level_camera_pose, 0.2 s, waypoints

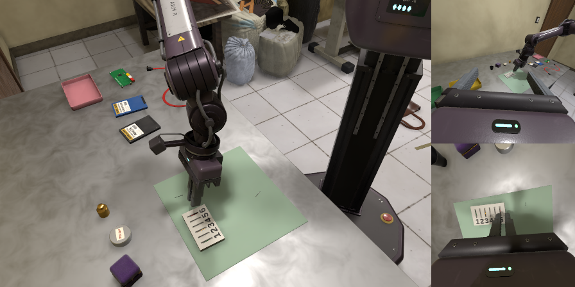R -76 574 412, -19 96 -22, -43 12 90, 8. L 322 300 226, -97 18 14, 13 -2 99, 110. Camera 624, -4 71 71, 100 5 0
R481644353481596478457512590008 L580575306403518514513498599110

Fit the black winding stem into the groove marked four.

R477645360487598485461509592009 L580575307
